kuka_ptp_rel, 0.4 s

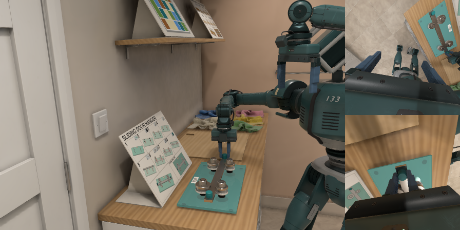R joints 72 72 -76 125 -96 91 5, 358 -289 68, 0 1 -100, -74 67 1, 23. L joints 156 25 -123 82 -34 102 -135, 389 148 434, 0 0 -100, 0 -100 0, 110. Torso joints 380. Base. Camera 1065 803 570, -38 -90 -23, -92 40 -5

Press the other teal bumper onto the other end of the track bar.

R: PTP_REL {A1 -0.35, A2 0.00, A3 -0.15, A4 -0.05, A5 -0.36, A6 -0.34, A7 -0.05}
R: GRIP(14.1)
L: PTP_REL {A1 -0.01, A2 0.03, A3 -0.01, A4 0.06, A5 -0.01, A6 -0.04, A7 0.01}
